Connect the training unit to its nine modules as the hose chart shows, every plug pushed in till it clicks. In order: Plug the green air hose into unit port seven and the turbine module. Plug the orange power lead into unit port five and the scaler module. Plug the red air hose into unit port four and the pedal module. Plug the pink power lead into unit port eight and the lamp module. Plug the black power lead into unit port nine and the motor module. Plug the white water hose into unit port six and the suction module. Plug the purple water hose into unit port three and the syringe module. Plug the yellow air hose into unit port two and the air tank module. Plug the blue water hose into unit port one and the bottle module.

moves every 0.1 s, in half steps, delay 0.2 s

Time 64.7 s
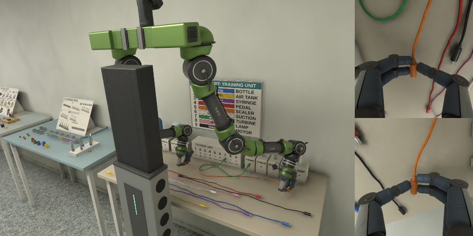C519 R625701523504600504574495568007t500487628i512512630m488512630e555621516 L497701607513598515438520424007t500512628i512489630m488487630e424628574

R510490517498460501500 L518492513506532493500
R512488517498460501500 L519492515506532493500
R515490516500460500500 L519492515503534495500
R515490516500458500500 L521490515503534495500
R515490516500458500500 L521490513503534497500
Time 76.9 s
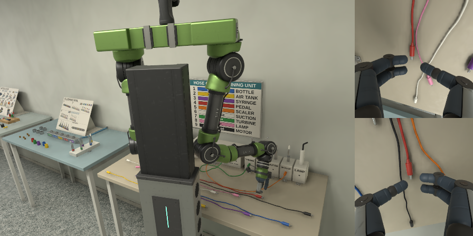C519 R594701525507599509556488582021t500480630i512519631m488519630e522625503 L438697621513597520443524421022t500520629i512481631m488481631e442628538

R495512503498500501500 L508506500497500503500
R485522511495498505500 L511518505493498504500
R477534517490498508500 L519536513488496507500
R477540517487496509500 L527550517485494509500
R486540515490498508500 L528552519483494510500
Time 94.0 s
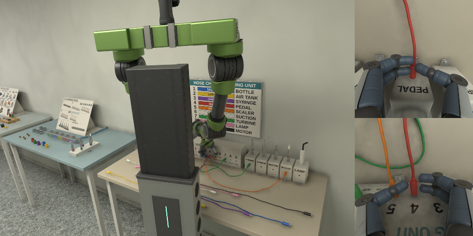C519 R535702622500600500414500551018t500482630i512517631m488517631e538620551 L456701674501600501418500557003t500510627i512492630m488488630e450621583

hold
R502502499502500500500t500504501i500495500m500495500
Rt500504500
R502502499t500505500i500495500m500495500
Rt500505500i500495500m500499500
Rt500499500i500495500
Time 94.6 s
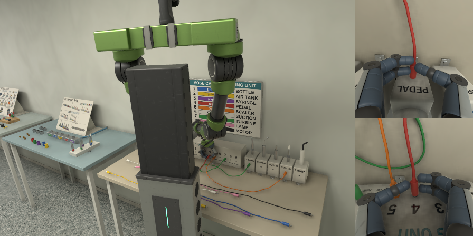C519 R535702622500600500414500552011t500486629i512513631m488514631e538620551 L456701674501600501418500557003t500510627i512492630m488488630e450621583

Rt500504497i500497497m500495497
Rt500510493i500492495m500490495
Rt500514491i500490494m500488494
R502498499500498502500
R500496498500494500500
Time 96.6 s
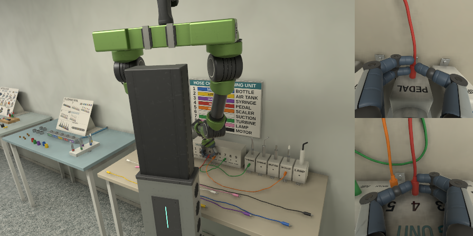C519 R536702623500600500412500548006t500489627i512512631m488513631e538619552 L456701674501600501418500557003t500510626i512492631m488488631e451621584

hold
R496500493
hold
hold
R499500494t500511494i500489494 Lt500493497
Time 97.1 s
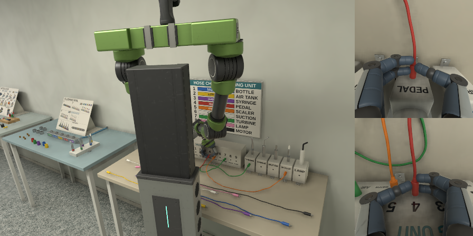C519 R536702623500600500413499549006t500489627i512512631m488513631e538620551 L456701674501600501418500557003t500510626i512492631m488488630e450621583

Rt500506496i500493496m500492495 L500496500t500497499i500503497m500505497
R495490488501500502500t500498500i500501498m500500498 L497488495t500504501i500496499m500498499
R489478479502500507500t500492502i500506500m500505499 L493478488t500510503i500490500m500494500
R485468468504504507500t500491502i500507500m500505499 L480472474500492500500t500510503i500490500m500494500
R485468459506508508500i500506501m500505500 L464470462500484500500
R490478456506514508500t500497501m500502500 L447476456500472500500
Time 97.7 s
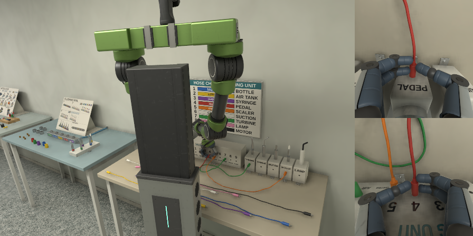C519 R535700621497600501413497549013t500484628i512515630m488516630e539622546 L455699674501600501418500557013t500516628i512486630m488485630e449623580

R494488455506520510500 L435488453500464500500i500499500
R496496458509522515500 L429496452500458502500
R498498458510524517500 L427498453500456502500
R498500458511524515500 L425498453500454502500
R498498456511524513500 L426496451500454500500
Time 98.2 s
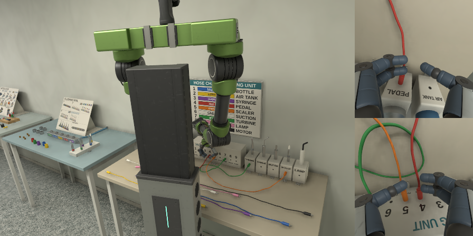C519 R533696613491599507419489558022t500480630i512519631m488519630e541625536 L444696665501600502408500538022t500520630i512481630m488481631e446625573

R496498456510524511500 L426498451500454500500
R496498456508524508500 L426498451500456500500
R496500456506524508500 L428500451500456502500
R498500456507524506500 L427500453498456501500
R498502456505524505500 L427500453498456501500
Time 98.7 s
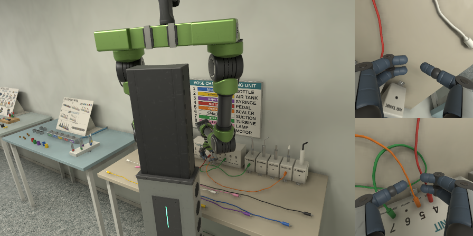C519 R532696604484597517433477570022t500480630i512519631m488519630e545628523 L427695655500600502400500504022t500520630i512481630m488481631e442626568

R498502456505524505500 L426500451500454500500
R496502456503524503500 L426502451500454500500
R496502456503524503500 L426502451500456502500
R496504456501524502500 L427502453500456502500
R498504458502524500500 L428502451500456502500
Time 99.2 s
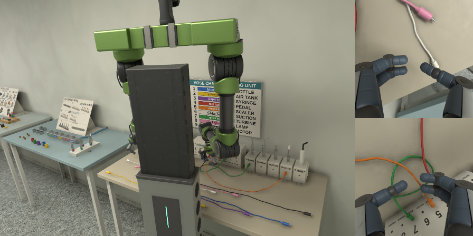C519 R531696595484596524448471581022t500480630i512519631m488519630e547629511 L411696645500600501405500470022t500520630i512481630m488481631e439627564

R496506458500524500500 L427504453500454500500
R496506456498524500500 L425504453498456500500
R496506456498524500500 L425504453498456500500
R496506456498524500500 L426506451500456502500
R498508456498524500500 L426506451500454502500
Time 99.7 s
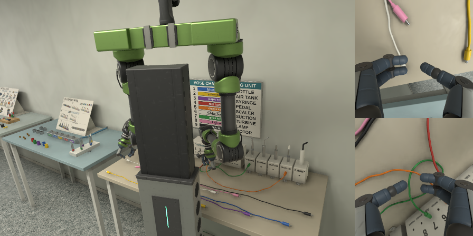C519 R530697586489596527464471589022t500480630i512519631m488519630e549628503 L394697634500600501421500439022t500520630i512481630m488481631e436627564

R496508456496524501500 L428506451500454500500
R498508456496524501500 L427506453500456500500
R496506456494524501500 L428506451500456500500
R496508456494524499500 L426506451500456502500
R496508456494524499500 L426506451500456502500
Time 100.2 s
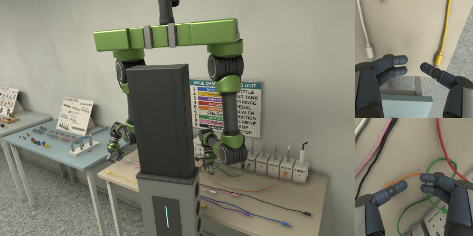C519 R530699577494596527481473594022t500480630i512519631m488519630e551627496 L377699624500600501446501416022t500520630i512481630m488481631e430626566

R498508456492524500500 L426506451498456500500
R498508456492524500500 L428506451500456500500
R498506458492524500500 L427504453500456500500
R496506458491522502500 L429504454500456500500
R498504458491522502500 L433502455500458500500
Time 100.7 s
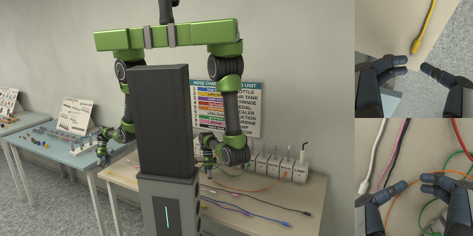C519 R529701567500598522500478598022t500480630i512519631m488519630e553626491 L360700614500600500478500403022t500520630i512481630m488481631e421624569

R497504462491520502500 L437502456500460500500
R498502465491520502500 L442500459500464502500
R498502467491518502500 L447498464500468502500
R500500473494514501500 L460498472500476500500
R500500482496508501500 L472498481500482500500
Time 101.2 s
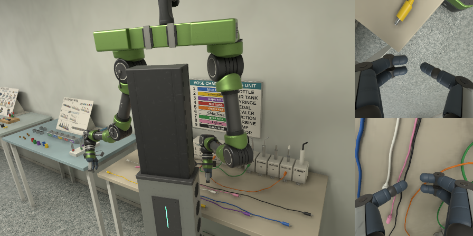C519 R528702558502599515518485597022t500480630i512519631m488519630e554625486 L344702604500600500512500401022t500520630i512481630m488481631e407618572

R500500490498504501500 L486498488
hold
hold
L500498498
hold
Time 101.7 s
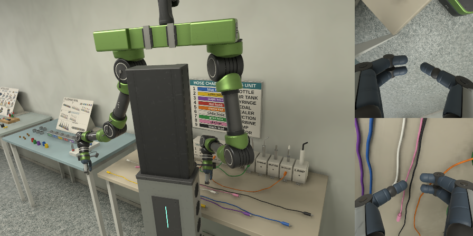C519 R528702555502599512523488597022t500480630i512519631m488519630e554624485 L339702601500600500522500403022t500520630i512481630m488481631e403616573

hold
hold
R502500499
R505500497
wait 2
R500500498
hold
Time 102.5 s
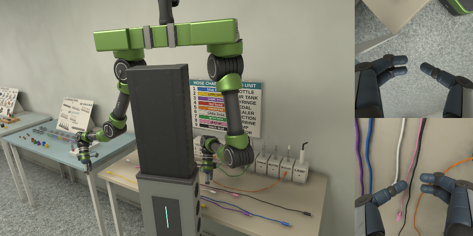C519 R528702555502599512523488597022t500480630i512519631m488519630e554624485 L339702601500600500522500402022t500520630i512481630m488481631e403616573

hold
B500497496
B499487484
B497472467
B495459451
B493450440
B492446435
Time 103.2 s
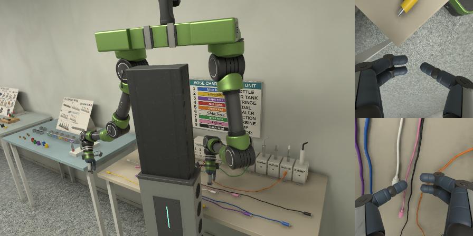C519 R537702549504599511529488595022t500480630i512519631m488519630e561624474 L351703608501600500515500401022t500520630i512481630m488481631e419617575

B493446436
B494451441
R491498502500500498500 B495461452
B496474467
B498488484
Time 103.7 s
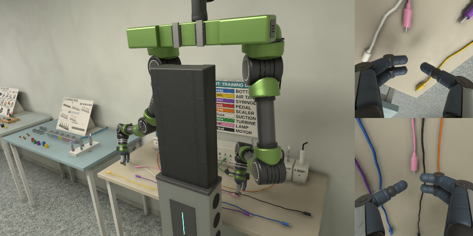C519 R571703522505599511550488585022t500480630i512519631m488519630e575624445 L404701621499600500492500400022t500520630i512481630m488481631e458616576

hold
hold
hold
hold
hold
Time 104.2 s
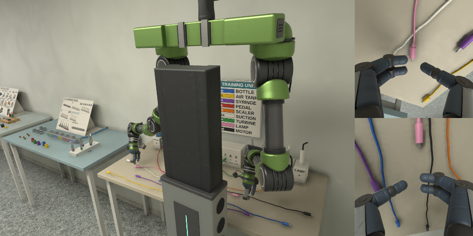C519 R574702517506599510554488583022t500480630i512519631m488519630e576624442 L412702624500600500488500401022t500520630i512481630m488481631e463616576

hold
hold
hold
hold
hold
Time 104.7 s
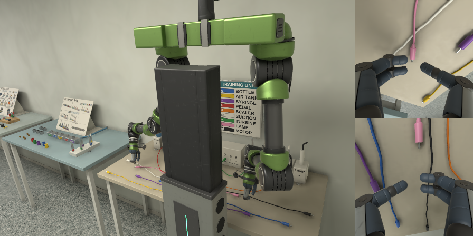C519 R575702516506599511554488583022t500480630i512519631m488519630e576624442 L413701623500600500488500401022t500520630i512481630m488481631e463616576

hold
hold
R493502504498500501500 L508506494
R480506516 L514516493500498500500
R463510532495502505500 L520530493
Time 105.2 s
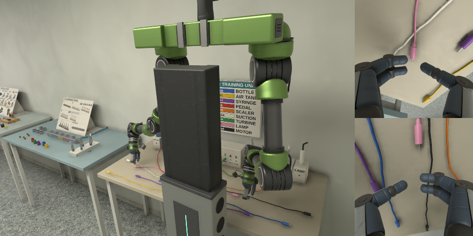C519 R575702517506599510554488583022t500480630i512519631m488519630e576624442 L412702624500600500488500401022t500520630i512481630m488481631e463616576

R452512544492502506500 L520536493500498500500
R447514549490502508500 L516536492
R447516549490502508500 L511530490
R452520544490502506500 L504520484
R461524534492502506500 L500512482
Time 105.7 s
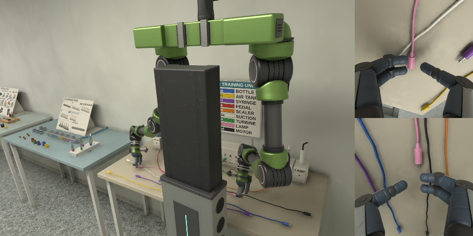C519 R566705525503600505555494583022t500480630i512519631m488519630e579627455 L416709622500600500489500401022t500520630i512481630m488481631e464616576

R473526518 L498510483
R485526502 L498508489
R493522496
R497516495
R499508498
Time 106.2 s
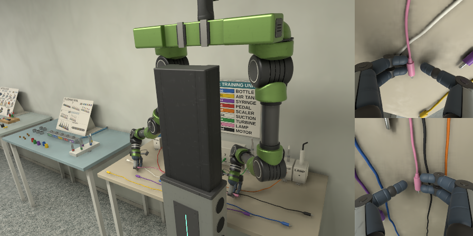C519 R559711530500600500556500583022t500480630i512519631m488519630e579628463 L416712620500600500489500401022t500520629i512481630m488481631e464617575

hold
hold
hold
Rt500504501i500495500m500495500 Lt500496500i500505500m500505500
hold
Rt500504501i500495500 Lt500495500m500505500
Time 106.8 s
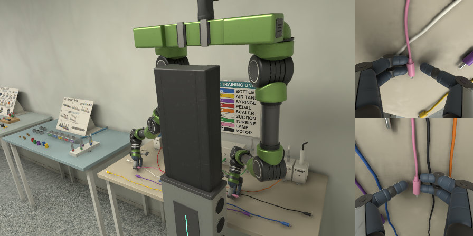C519 R558712530500600500556500583021t500480629i512519631m488519630e579628463 L416712620500600500489500401021t500519629i512481630m488481631e464617575

Rt500504500i500495499m500495500 Lt500496500i500505500m500505500
Rt500504500i500495500m500495500 L502500499t500496501i500505500m500505500
Rt500504500i500495500m500495500 Lt500498501i500505500m500505500
Rt500500501i500500499m500499500 Lt500499499i500500499m500501499
Rt500504498i500497498m500497498 Lt500497497i500502498m500502497
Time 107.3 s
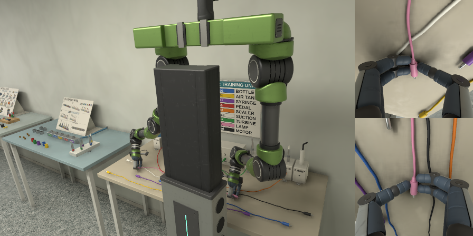C519 R558712530500600500556500583008t500486629i512512631m488512631e579628463 L416712620500600500489500401009t500514629i512488631m488488631e464617575

Rt500506496i500495497m500495497 Lt500492496i500505497m500506497
Rt500507496m500494497 Lm500507497
R500500498i500495498 L500496498i500506498
R500494498 L500492498
R499490498 L503488497
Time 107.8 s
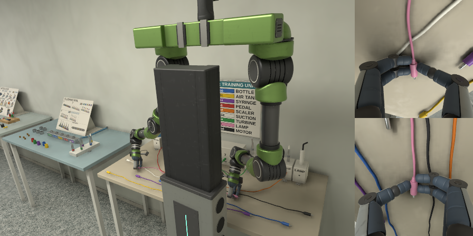C519 R558712530500600500556500583007t500487628i512511630m488512631e579628464 L416712620500600500489500401007t500512628i512488630m488488631e464617575

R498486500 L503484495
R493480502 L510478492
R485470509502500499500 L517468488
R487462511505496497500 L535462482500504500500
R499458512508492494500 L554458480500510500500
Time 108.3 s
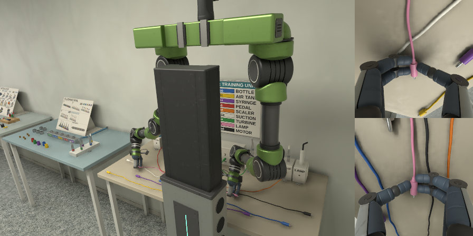C519 R558709531500600500556500583007t500487628i512511630m488512631e579628463 L417709619500600500489500401007t500512629i512489631m488488631e467619572

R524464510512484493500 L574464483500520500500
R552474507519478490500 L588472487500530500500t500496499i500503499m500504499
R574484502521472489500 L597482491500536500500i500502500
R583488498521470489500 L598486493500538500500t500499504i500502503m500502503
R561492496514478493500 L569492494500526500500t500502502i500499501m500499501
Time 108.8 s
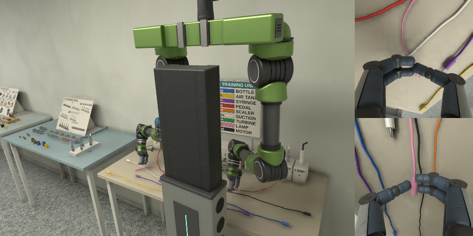C519 R560702534504600508549491587007t500487628i512511630m488512631e579628461 L429702616500600500479500402000t500506626i512494628m488495628e477625562

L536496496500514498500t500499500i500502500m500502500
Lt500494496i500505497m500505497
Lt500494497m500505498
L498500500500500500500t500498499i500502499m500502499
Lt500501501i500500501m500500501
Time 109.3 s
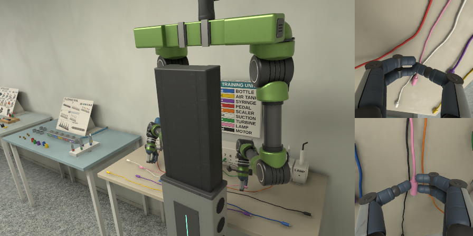C519 R572701534506598518536481591007t500487628i512511630m488512631e579627455 L442700615500600500462500408000t500504627i512496629m488496629e484627555

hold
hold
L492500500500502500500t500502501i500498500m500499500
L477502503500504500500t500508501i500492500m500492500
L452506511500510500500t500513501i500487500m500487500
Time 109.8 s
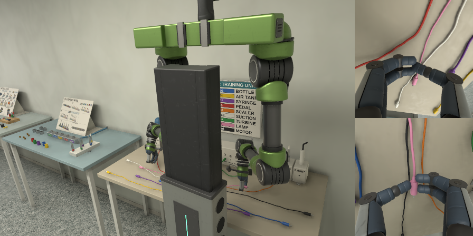C519 R571701534507598518536481591007t500487628i512511630m488512631e579627455 L442700616500600500462500408000t500505628i512495630m488496630e484627555

L430508516500514500500t500512500i500488500m500487500
L416510523500516500500
L412510522500518500500t500503500
L423510518500516500500
L443508513502512500500
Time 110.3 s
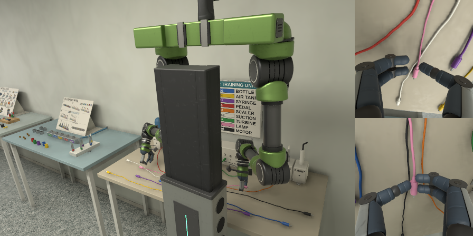C519 R571701534507598518536481591007t500487628i512511630m488512631e579627455 L431702619500600500455500411019t500519629i512483630m488483630e479625561

L468506506
hold
L496498499
L498498500500500502500
hold
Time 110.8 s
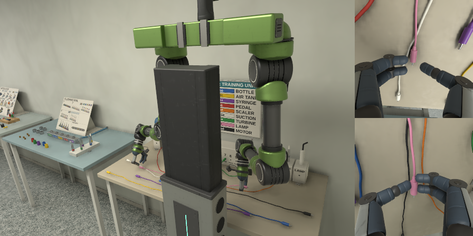C519 R571701534507598518536481591007t500487628i512511630m488512631e579627455 L420704622501600500448501415021t500519629i512481630m488481630e473622567

L500498498
hold
L507502496
L515510491
L517518490500502500500
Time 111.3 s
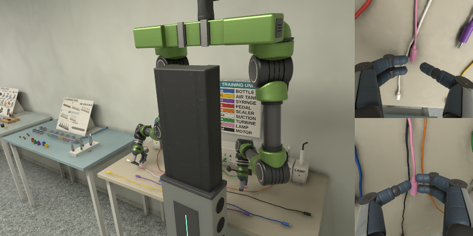C519 R571701534507598518536481591007t500487628i512511630m488512631e579627455 L419704622500600500448500415021t500519629i512481630m488481630e473622567

L517526490
L513528491
L508526494
L503520497
L501514496
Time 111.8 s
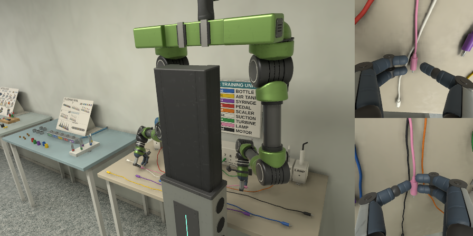C519 R571701534507598518536481591007t500487628i512511630m488512631e579627455 L422709621500600500447500415021t500519629i512481630m488481630e474623567

L500508498
Lm500500501
hold
hold
Lt500495500i500505500m500503502
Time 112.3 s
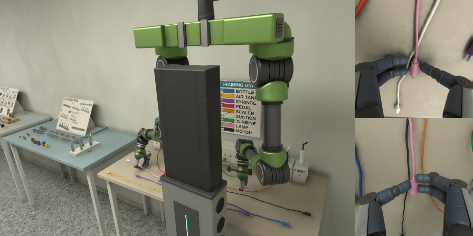C519 R571701534507598518536481591007t500487628i512511630m488512631e579627455 L423712621500600500447500415021t500519629i512481630m488482629e473622568

hold
Lt500495500i500505500m500503501
Lt500495500i500505500m500498501
Lt500495500i500505500m500498501
Lt500501500i500505500
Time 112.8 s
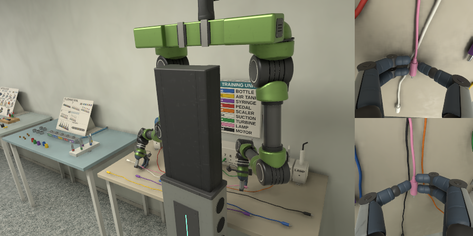C519 R571701534507598518536481591007t500487628i512511630m488512631e579627455 L423712621500600500447500415012t500514629i512486631m488484629e473622568

Lt500499499i500502499m500501501
Lt500496497i500504498m500503500
Lt500493496i500505497m500505499
Lt500493496
hold
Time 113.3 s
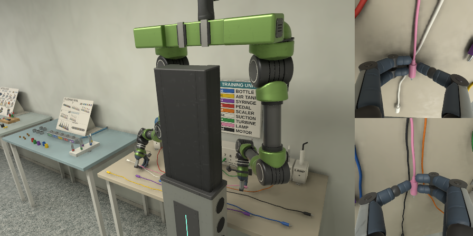C519 R571701534507598518536481591007t500487628i512511630m488512631e579627455 L423712621500600500447500415009t500512628i512488630m488484629e473622568

L501496494t500495498
L501492494
L504486493
R496498499 L508480494i500505498
R488498505502500500500 L517472490
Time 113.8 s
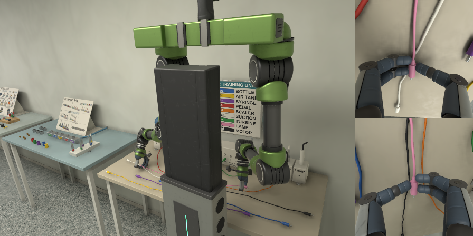C519 R571701534507598518536481591007t500487628i512511630m488512631e579627455 L423711620500600500447500415007t500511628i512488630m488485630e474623567

R485498511504498501500 L529464484500502500500
R493498513504494499500 L548460481500508500500
R512496509504486499500 L569462480500516500500
R545494503509478498500 L590470485500524500500
R572490499511472497500 L606476489500532498500
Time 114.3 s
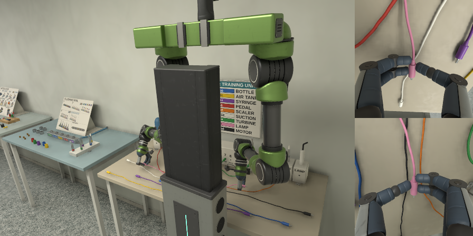C519 R569700536507598520534479592007t500487628i512511630m488512631e579627456 L429704618500600500445500417007t500511628i512488630m488485630e478625561

R588490495511470497500 L613482491500536498500
R594488494509468498500 L616484489500538498500
R595490492504468499500 L615486491500538500500
R595490492502468499500 L613486491500538500500
R592490494499468498500 L613486491500538498500
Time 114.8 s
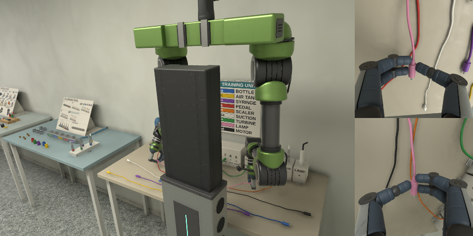C519 R586698536502596528513472595007t500487628i512511630m488512631e576627453 L453700616500600500425500433007t500511628i512488630m488485630e488628547

R592490494497466497500 L613486491500538498500
R590490495491466496500 L616486489500540498500
R586490494487466495500 L614488487500540498500
R580492495485466494500 L613490484500540498500
R575492496483466494500 L611492482500540498500
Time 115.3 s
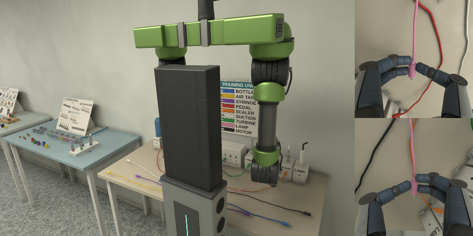C519 R606696535495597525488475596007t500487628i512511630m488512631e573628458 L478697614499600500409499458007t500511628i512488630m488485630e491629537

R568494498479466493500 L608492479500540498500
R565494497480466491500 L607494477500540498500
R558496498483466492500 L605494474499540498500
R554498497491466494500 L606496472499540498500
R550498498495466495500 L606498470499540498500
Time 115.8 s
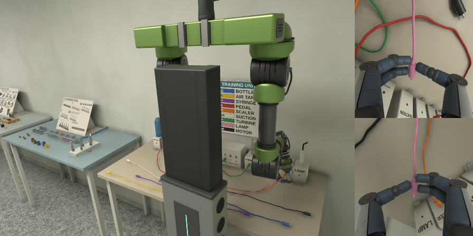C519 R622695534495599510462489592007t500488628i512511630m488512631e577629469 L503695610499600501401499488007t500511628i512488630m488485630e489628532

R544500496497464495500 L605500468500542498500
R540500497495464495500 L603500466500542498500
R535502498497464497500 L600502463499542498500
R533502500497464495500 L600502463499540498500
R531502499497466495500 L598504460499540498500
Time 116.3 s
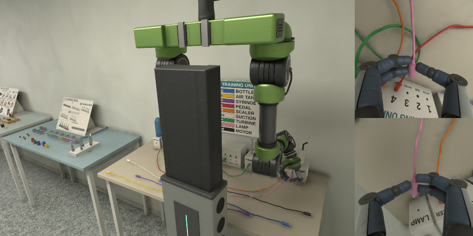C519 R633695534496600504436494577007t500488628i512511631m488512631e579629473 L528695602499600501403499523007t500511628i512488630m488485630e488628535

R529502499497466495500 L598504460500542498500
R529504501497466495500 L598504462499542498500
R530508505499466496500 L596506468499540498500
R532512512499470496500 L591512481499534498500
R534518523499478496500 L576520500500524498500
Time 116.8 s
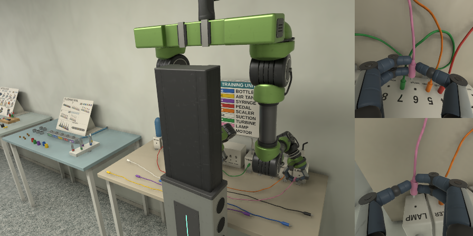C519 R640696534498600501420498559007t500488628i512511631m488512631e579629473 L548696594499600500413499550007t500511628i512488630m488485630e491629539

R531522532499488498500 L557522518500514498500
R525522533500494498500 L539522526
R518516527 L523516524499504498500
hold
L501502504
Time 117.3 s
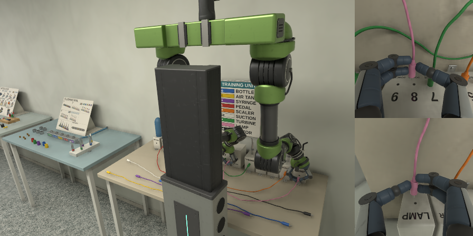C519 R647701540499600500412499548007t500488628i512511631m488512631e583628478 L563700596500600500421499562007t500511628i512488630m488485630e501628544

hold
hold
hold
R503500511500496500500 L502502511502492500500
R507500520500494500500 L503502519501486502500
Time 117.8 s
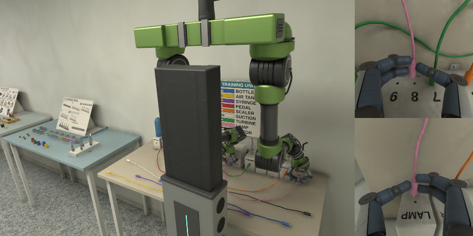C519 R648701541500600500412500548007t500488628i512511631m488512631e584628480 L563701597500600500422500562007t500511628i512488630m488485630e503628545

R509500523 L505502522
R506500516 L504500516
R506498510 L503498511
R504496507 L504498507
R506494510 L504498507
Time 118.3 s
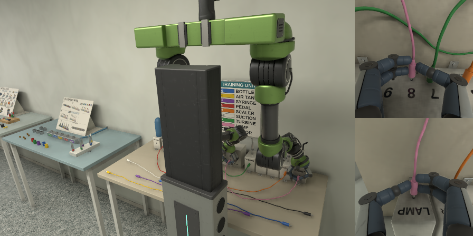C519 R649702545499600500411500546007t500488628i512511631m488512631e586627483 L565702601499600500418499557007t500511628i512488630m488485630e506627548

R506496510
R506498510 L504500507
hold
hold
hold
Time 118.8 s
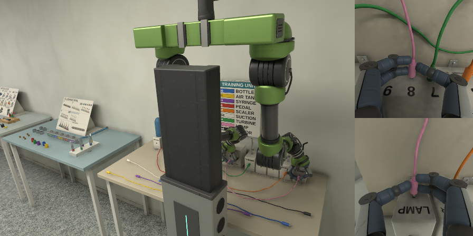C519 R649702545499600500411500546007t500488628i512511631m488512631e587627484 L565702601499600500418499557007t500511628i512488630m488485630e508627548

L503498505t500492495i500508496m500507497
L504498507t500491494
L507498512m500508497
L512498517i500508496
L517496523
